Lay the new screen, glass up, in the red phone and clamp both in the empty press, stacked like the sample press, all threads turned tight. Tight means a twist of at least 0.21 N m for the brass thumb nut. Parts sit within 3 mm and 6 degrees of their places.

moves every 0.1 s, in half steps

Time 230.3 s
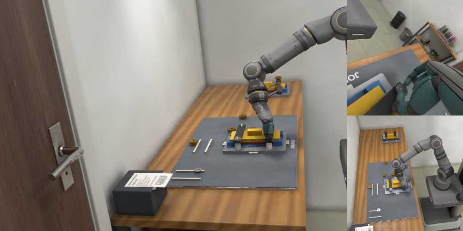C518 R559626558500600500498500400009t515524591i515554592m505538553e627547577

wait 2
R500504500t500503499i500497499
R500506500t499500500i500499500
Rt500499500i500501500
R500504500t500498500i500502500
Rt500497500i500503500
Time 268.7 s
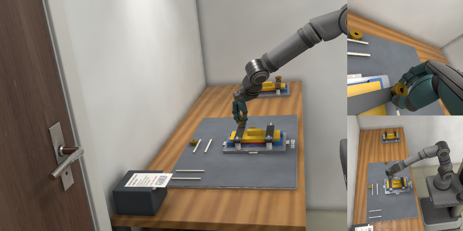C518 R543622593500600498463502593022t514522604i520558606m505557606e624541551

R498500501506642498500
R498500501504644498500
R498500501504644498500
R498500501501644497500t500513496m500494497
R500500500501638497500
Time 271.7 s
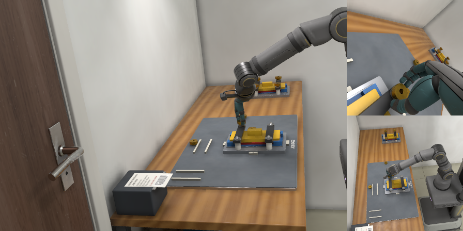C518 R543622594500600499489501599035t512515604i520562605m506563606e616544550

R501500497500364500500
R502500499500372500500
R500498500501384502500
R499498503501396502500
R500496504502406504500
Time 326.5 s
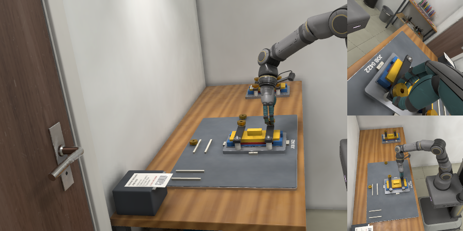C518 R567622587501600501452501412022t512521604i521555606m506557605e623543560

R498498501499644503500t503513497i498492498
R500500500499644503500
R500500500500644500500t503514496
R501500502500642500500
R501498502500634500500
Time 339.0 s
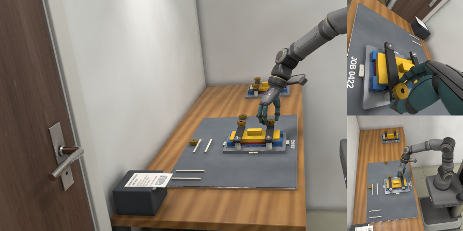C518 R567622587501600501419501441035t513515605i520563606m506563605e635538553

R498500501499356503500
R500500500498356501500
R500500500497356499500
R500500500497360499500
R500500500497372499500
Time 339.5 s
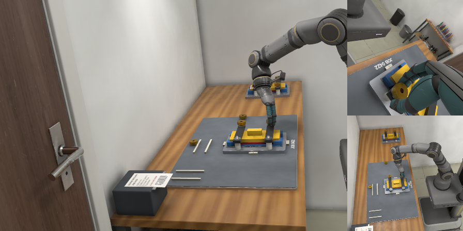C518 R567622587500600501492501400035t513515605i520563606m506563605e614546558

R500500500497392499500
R500500500499426498500
hold
hold
hold
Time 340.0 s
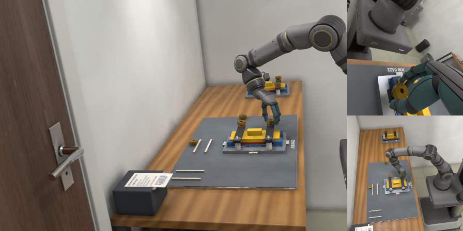C518 R567622587501600500541500409035t513515605i520563606m506563605e608550560

hold
hold
Rt500506500i500493500m500495500
R501498502
Ri500493499m500495500
Rt500505500i500493499m500495500
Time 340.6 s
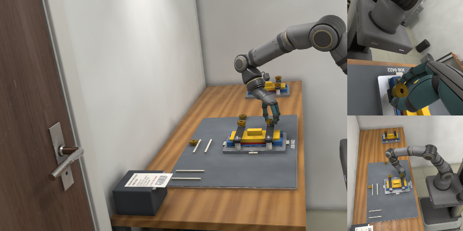C518 R567622587501600500541500409026t513519605i520557606m506559605e608550560

Rt500499500i500498500m500495500
R501500502500504500500t500502500m500499500
R501500502500514500500t500507499i499496499m500498499
R501500502500532500500t501513497i499493498m500496498
R500500500500566500500t502515496i499491497m499494497
R500500500500600500500
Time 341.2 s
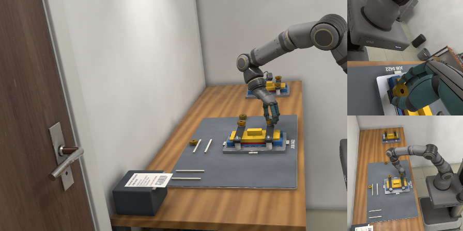C518 R567622587501600501528500404022t512521605i520556606m506557605e609549560

R500498500500626500500t502513497i499492498m499493498
R500498500500638500500t502511498i499493499m500494499
R501498502501642502500
R499500503501644502500t502512497
R501500502499644503500t502511497
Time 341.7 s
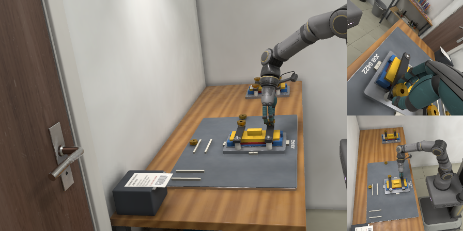C518 R567622587501600501444501417022t512521605i521556606m505557606e624541556

R501500502498644501500t502512497i498492498m500494498
R501500502498644501500
R501500502500642500500t502513497
R501500502501632502500t502514496i498491497m499492497
R501498502503620501500t503514496
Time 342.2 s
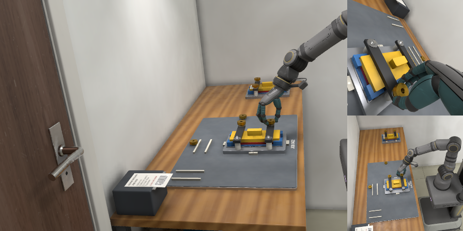C518 R567623587502600499400502497022t512522604i520556606m506558606e648538549

R499498503503612503500i498490497
R499498503503606501500m500491497
R499500503503604501500i499489497
R499500503503606501500
R499500503502614499500
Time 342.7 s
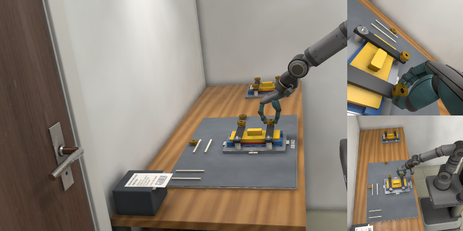C518 R567622587500600499423501564022t513522604i521557606m506557606e648539536

R499500503502624499500e431510445
R501500502502634499500
R501502502502634499500
R501498502502620499500e427500542
R501496502503604501500e423512509
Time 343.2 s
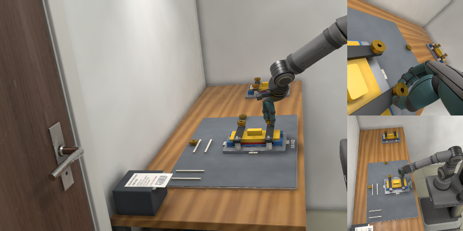C518 R567623587500600500496501600022t514522604i521556606m506557605e635540533

R501496502503592501500
R501498502502600499500
R500500500499614498500
R500500500497618499500
R500500500497610499500e394560491
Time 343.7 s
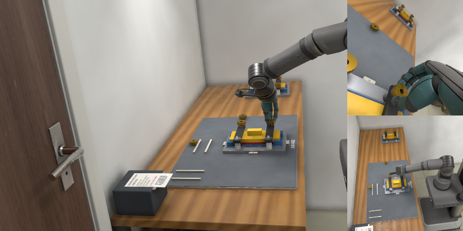C518 R567623587500600501561499579022t514520605i521555606m506555605e616548525

R499500498497580499500
Rt500516496i498492498m500494498
hold
hold
hold
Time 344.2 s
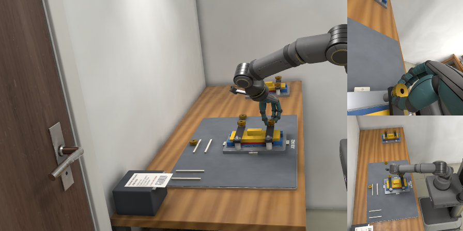C518 R567623587501600501585499553022t513521605i520555606m506556605e606553525

hold
R500498500t500509498i499495499m499496499
R500498500500496500500t500502500i500499500m500499500
R500498500500482500500t500499500i500501500m500501500
R500498500498462501500t500499500i500502500m500502500
R500498500498428501500t500498500i500502500m500502500e566460502
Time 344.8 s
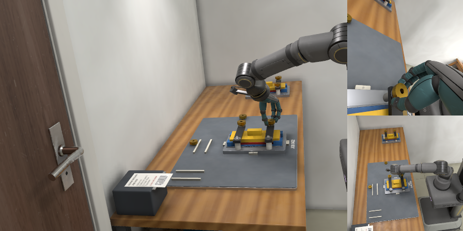C518 R567623587501600500579499562026t513518605i520557606m506558606e608552525

R500498500500398500500t500498500i500502500m500503500
R501498502500386500500t500495500i500507500m500505500e614436534
R498500501500386500500t500497500
R498504501499392498500i500504500e606454550
R497506499499392498500i500501499e590474512
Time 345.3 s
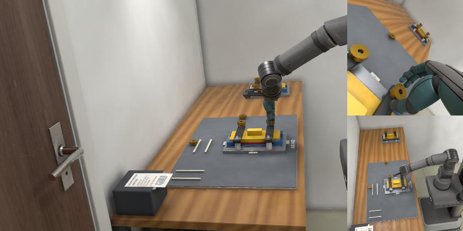C518 R567622587500600500519500598035t513515605i520564606m506563606e628542531

R499506498499390498500t500501500
R499502498500380500500
R499498498498372501500
R498496501499372503500
R499496503501378502500
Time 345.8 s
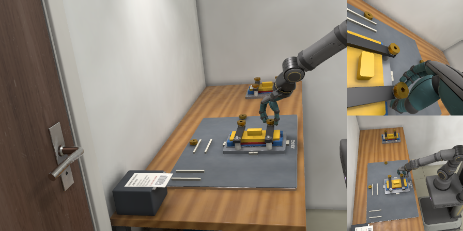C518 R567623586501600499442501581035t513516605i520564605m506563606e643539531

R500498504501388502500
R500500504503392501500
R500500504503396501500
R500502504502394499500
R500502504500386500500
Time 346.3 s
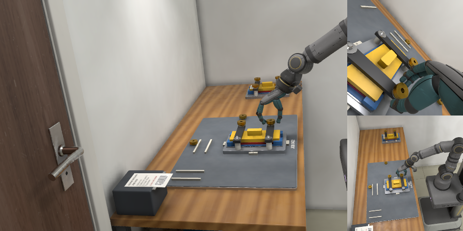C518 R568623586501600500403501524035t513516605i520564605m506563606e651538545

R499500503500374500500
R497498503499364503500
R497496503500360504500
R497496503500358504500
R497498503500356504500
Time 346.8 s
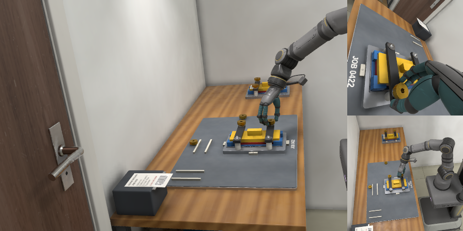C518 R567622587501600501421501439035t513516605i520564605m506563606e634539553

R499500503499356503500
R500500500498356501500
R500500500497356499500
R502500499497360499500
R500500500497374497500
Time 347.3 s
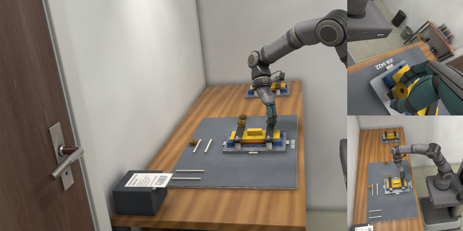C518 R567623587500600501504501400035t513516605i520564605m506563606e612546558

R500500500497394499500
R500500500499430498500
hold
hold
R500500500500496500500
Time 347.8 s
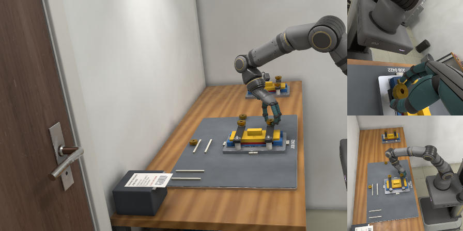C518 R567623587501600500541500409035t513516605i520564605m506563606e607550559

hold
hold
Rt500504500i500497500m500496500
Rt500506500i500495500m500494500
hold
R498500501500502500500t500505500i500495500m500494500
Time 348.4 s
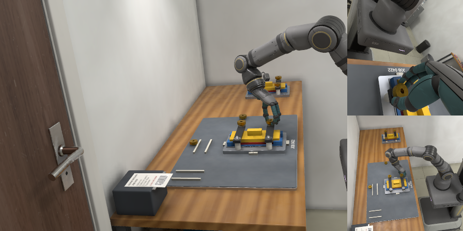C518 R567623587500600500542500409026t513520605i520559605m506558606e607550559

Rt500500499i500495500m500499499
R498500501500504500500i500495500
R498500501500514500500t500502499i499500500m499497499
R500500500500532500500t500510498i499498499m499493498
R500498500500568500500t501516496i499494498m499491497
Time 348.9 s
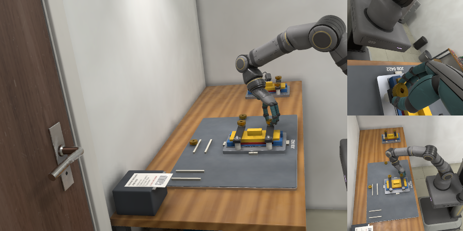C518 R567623587500600500533500406023t513521604i520557605m505556605e607550559

R500498500500604500500t501516496i499493498
R500498500500632500500
R500498500500644500500t501516496m500493498
R500498500500650500500
R498498501501650502500t502517495i499493498m500492497
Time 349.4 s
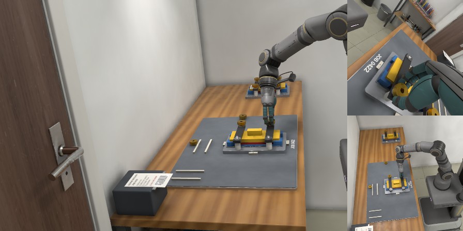C518 R567623587501600501458501409022t513522604i520556605m505556605e619543557

R500498500501650502500t502517495m500491497
R500498500499650503500t502519494i498492498
R500500500498646501500t502521494i498491498m500490497
R500500500500642500500
R499498503500630500500t503520494m500489496
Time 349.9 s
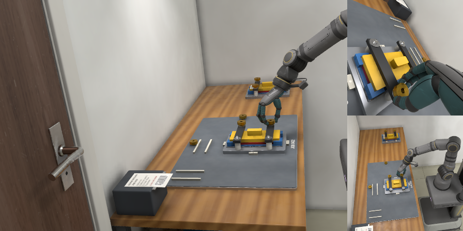C518 R567623587502600500400502494021t511523604i520556605m505557606e645538551

R498498501503618503500
R498498501503608503500
R498498501503602503500
R498498501501602502500
R498500501500604500500
